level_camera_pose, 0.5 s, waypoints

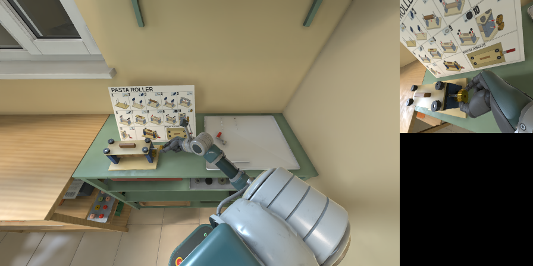R -175 538 350, -89 38 -24, -2 50 87, 14, tips 15 27 124, 15 68 125, 7 45 63, -10 43 56, -22 42 51. Base. Head -39 50. Camera 619, 0 77 64, 100 0 0
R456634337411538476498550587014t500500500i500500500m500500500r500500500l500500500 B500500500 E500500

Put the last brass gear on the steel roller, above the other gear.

R455634338410538477499550587000t501517495i503482495m500500501r499500500
